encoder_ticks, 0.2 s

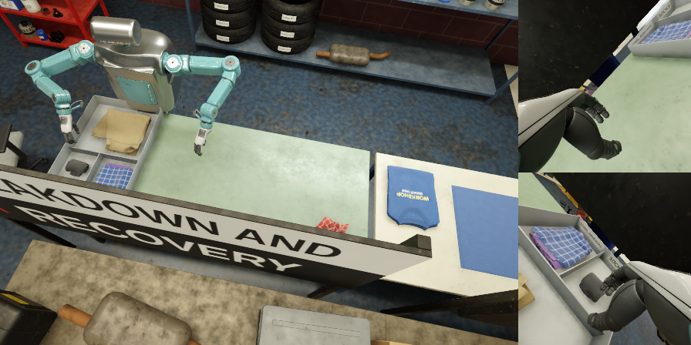R joints 65 64 -61 128 48 -73 53, 478 -240 153, 5 1 -100, 99 16 5, 47, tips 15 16 124, 21 78 126, 4 78 125. L joints 68 102 -70 119 81 -40 15, 421 450 168, 5 -1 -100, -99 15 -6, 47, tips 15 -16 124, 22 -78 125, 4 -78 125. Torso joints 302. Base. Camera 1247 842 1585, -46 -4 -89, -17 98 5
2793,2771,1351,3507,2590,1217,2656,47,15,16,124,21,78,126,4,78,125,2820,3208,1255,3404,2973,1591,2218,47,15,-16,124,22,-78,125,4,-78,125,302,0,0,2048

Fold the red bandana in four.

2794,2770,1350,3508,2589,1214,2657,47,15,16,124,21,78,126,4,78,125,2820,3208,1254,3403,2975,1593,2216,47,15,-17,124,21,-77,125,4,-78,125,302,-1,3,2047
